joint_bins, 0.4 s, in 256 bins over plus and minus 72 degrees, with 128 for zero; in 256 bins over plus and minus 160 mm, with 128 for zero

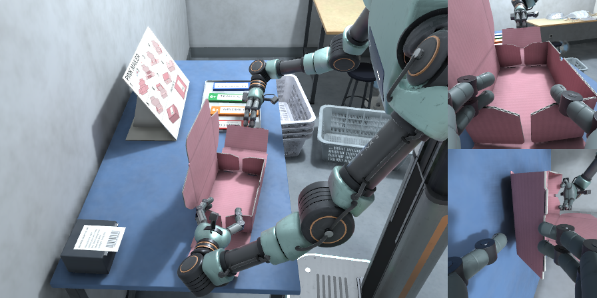R joints 6 28 60 92 -90 -113, 418 -259 85, 6 91 -42, 2 42 91, 34, tips 0 -26 145, 12 26 147, -12 25 147. L joints 22 11 35 86 -97 -41, 446 121 87, -7 -98 -17, -99 9 -12, 63, tips 0 41 145, 12 -38 147, -12 -40 147. Torso joints 828. Base. Camera 312 783 877, 14 -75 -65, -99 -17 -2

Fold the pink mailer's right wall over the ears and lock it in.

134 116 112 122 130 118 69 128 128 128 128 128 128 128 128 128 128 128 128 128 128 128 129 128 128 128 128 128 128 128 129 128 128 128 128 128
